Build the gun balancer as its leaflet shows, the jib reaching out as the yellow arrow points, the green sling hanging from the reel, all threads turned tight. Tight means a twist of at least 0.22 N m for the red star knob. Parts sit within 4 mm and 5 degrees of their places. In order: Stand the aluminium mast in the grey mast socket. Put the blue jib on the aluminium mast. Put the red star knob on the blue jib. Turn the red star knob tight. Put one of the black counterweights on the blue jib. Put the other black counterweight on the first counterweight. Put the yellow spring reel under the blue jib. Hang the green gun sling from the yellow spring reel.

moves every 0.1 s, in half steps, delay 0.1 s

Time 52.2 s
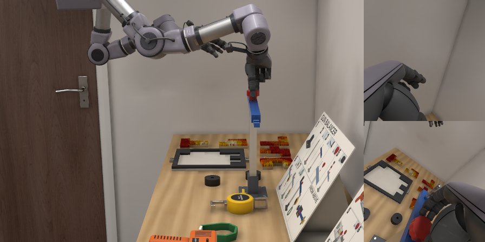C513 R555577677501600501502499600045t514517624i523577626m505576625r489540566l473537559e483533677 L538558816580557481463522410096t515512623i526395624m505394625r484394622l460398603e414559827

hold
hold
R500500500500502500500t501502500i500498500m500499500
R500500500500504500500t501505500i499494500m500495500
R500500500500504500500
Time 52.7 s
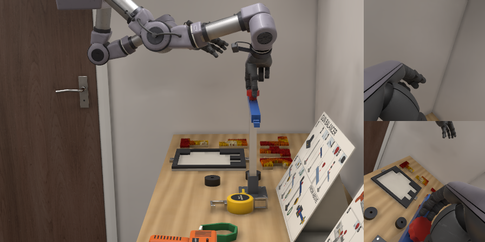C513 R555577677500600501499499600043t515518624i523576626m505576625r489540566l473537559e483533678 L538559816580558481463522410096t515512623i526395624m505394625r484394622l460398603e414559827

R500498500500512500500t500505500i499494500m500495500
R500500500500548500500t500504500m500496500
R500502500500586500500t501513497i499493498m500494498r500500499l500500499
R499502502502604501500t503527492i499488496m500489496r500500497l500500498
R501502503502608501500t504536486i499483494m500484493l500500497
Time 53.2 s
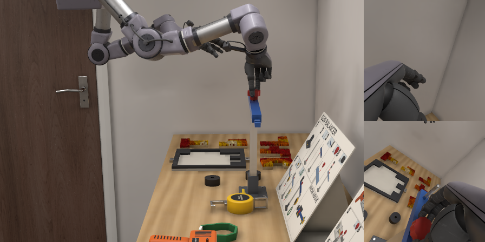C513 R555577677500600500542500591033t515522624i522569625m505571625r489540565l473537559e470543675 L538559816580558481463522410096t515512623i526395624m505394625r484394622l460398603e414558828

R502500501500608500500t504532489i499485496m500485494r500500497
R502500501500608500500i499484496m500483494r500500497l500500498
R502500501500612500500t504529490m500484494l500500498
R502500501498608499500t504526492i499486497m500486496r500500497l500500498
R502500501498608499500t503522494i499488497m500489497r500501497l500500498
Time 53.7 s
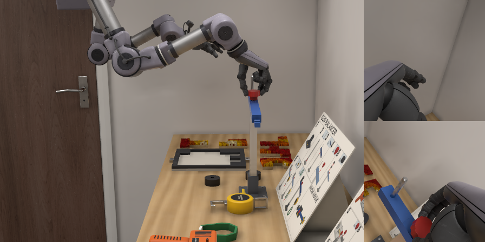C513 R555577677499600501599500513031t515524624i522569625m505571625r489540561l473537555e457554692 L538559816580558481463522410096t515512623i526395624m505394625r484394622l460398603e414559827

R501502498497608501500t503518495i499490497m500490497l500501498
R501502498496608502500t502515497i499492498m500492498r500501497l500501498
R500502500498608503500t501513497i499493498m500493498r500501498l500501498
R500500500499608502500m500492497
R501502498497608501500t502517496i499492498m500491497r500501499l500501499
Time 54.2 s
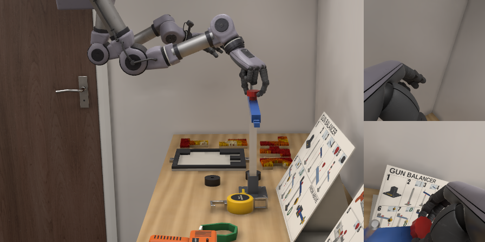C513 R555577677500600502564502423032t515522624i522569625m505571625r488542557l473538552e465551712 L538559816580558482463522410096t515512623i526395624m505394625r484394622l460398603e414559827

R502502501496610502500t502520495i499491498m500490497r500501499
R502500501498608503500t503523494i499490498m500489497l500501499
R500500500499608502500i499489497m500488496l500501499
R499500497499602502500
R497500498500564504500t503522494m500489496
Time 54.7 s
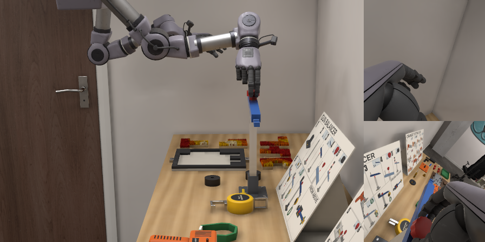C513 R556577677501600501470501405032t515523624i522568625m505570625r488543556l472540551e485536712 L538559816580557481463522410096t515512623i526395624m505394625r484394622l460398603e414559827

R498498499500524504500
R497500501
R500500500500500500500
Rt503521495i499490498m500489497
Rt502516496i499493498m500492497
R500500500500498500500t501506499i500498499m500497499
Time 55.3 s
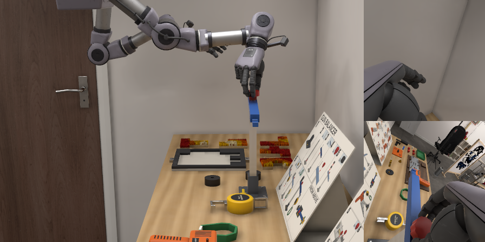C513 R556577676500600501452500412032t515523624i522569625m505570625r488543556l472540550e488533711 L538559816580558481463522410096t515512623i526395624m505394625r484394622l460398603e414559827

R500500500500490500500t500499500i500500499m500501500
R502500501500452500500i500501500
R501500503500414500500m500501500
R496502502500394500500t500499500i500501501m500501500
R497502501499392497500t499497500i500503500m500503500
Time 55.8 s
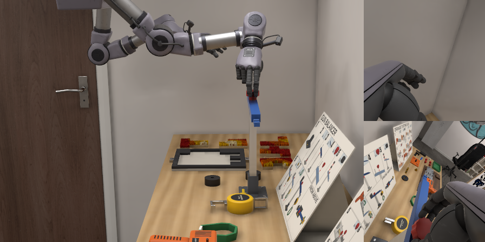C513 R556577677499600501493501400036t515521624i523571625m505572625r488543556l472540550e476543714 L538559816580558481463522410096t515512623i526395624m505394625r484394622l460398603e414559828

R500500500499390497500t499495500i501506500m500505500r500499503l500499503
R500500500499392497500t500497500m500504500r500499505l500499504
R500498500499392497500i500503500m500501500r500499505l500499504
R497500501499390497500r500499506l500499505
R497500501501392498500r500499505l500499504
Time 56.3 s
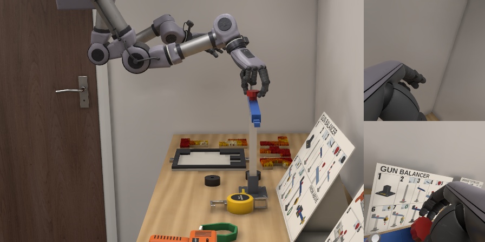C513 R556577677499600500582501442045t515517624i523576625m505577625r488542561l473539554e459554706 L538559816580558481463522410096t515512623i526395624m505394625r484394622l460398603e414558828

R500498500501392498500r500499504l500499504
R500498500501392498500
R498498499503392499500r500499501
R498498499503392499500
R498498499503388499500r500500501
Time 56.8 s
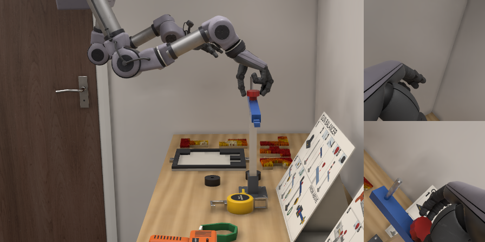C513 R555577677500600499593500538044t515517624i523576625m505576625r489540565l473538559e460551682 L538559816580558481463522410096t515512623i526395624m505394625r484394622l460398603e414558828

R498498499503390499500
R499498497502390501500
R501498498502392501500
R500498500503398502500
R499496502503434502500
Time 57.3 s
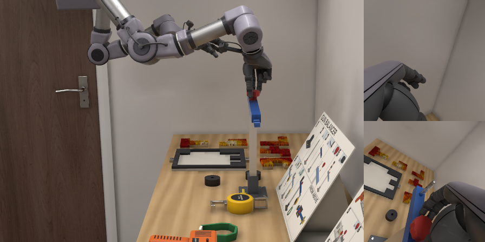C513 R555577677501600500517500598044t515517624i523576625m505576625r489540566l473538559e480535677 L538559816580557481463522410096t515512623i526395624m505394625r484394622l460398603e414559827

hold
hold
hold
R501500498500502500500t500502500i500498500m500498500
R501500498500504500500t500505500i500495500m500495500
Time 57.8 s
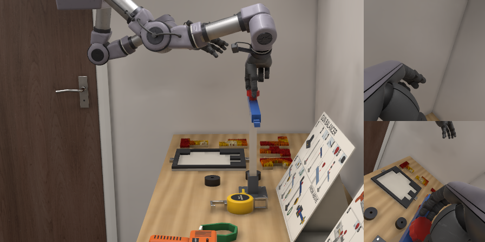C513 R555577677500600501498499600044t515517624i523576625m505576625r489540566l473538559e483533678 L538559816580558481463522410096t515512623i526395624m505394625r484394622l460398603e414559827

R500500500500504500500t500505500
R500500500500512500500t500505500i500495500m500495500
R500500500500548500500t500504500i500496500m500496500
R500500500499586502500t501507499m500497499r500500499
R497502501499604502500t503524493i499489497m500490496r500500497l500500498
